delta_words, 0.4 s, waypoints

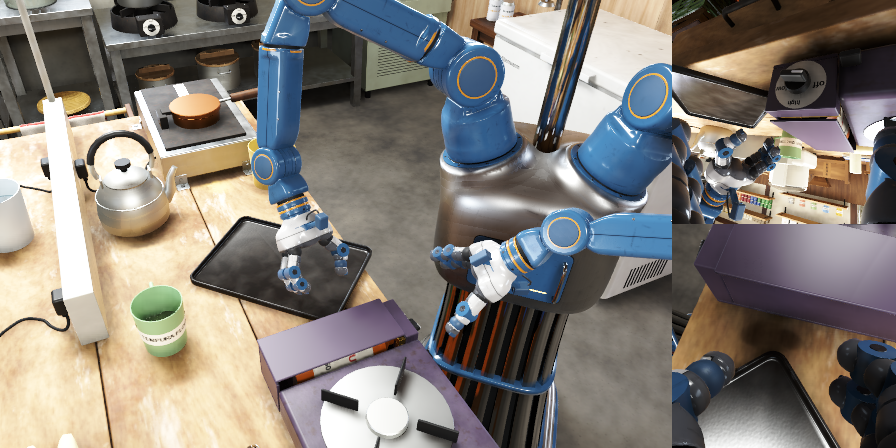R -23 710 763, 37 74 -55, -81 -3 -58, 66, tips 0 -45 116, 15 44 117, -15 44 117. L 203 678 692, -71 69 12, 1 18 -98, 115, tips 0 72 116, 15 -71 117, -15 -71 117. Camera 819, 1 61 79, 100 -1 0

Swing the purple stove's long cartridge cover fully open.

R right 3 down 23 near 5 tipnear 2 cw 10 tipright 3 open 1t500500500i500500500m500500500 L left 3 down 51 away 31 tipaway 4 ccw 18 tipleft 7t500500500i500500500m500500500
